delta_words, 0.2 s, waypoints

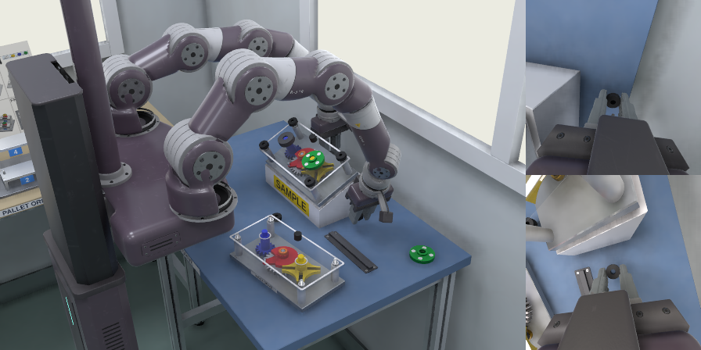R 192 953 1296, -16 91 37, 91 -1 42, 24. L 146 958 1603, 2 100 6, 86 -4 50, 25. Base. Camera 998, -2 54 84, 100 4 0

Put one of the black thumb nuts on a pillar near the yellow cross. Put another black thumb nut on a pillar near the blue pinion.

R right 32 up 21 near 25 cw 8 close 24 L left 18 up 7 away 27 tipaway 3 cw 1 tipleft 2 close 25 B500500500
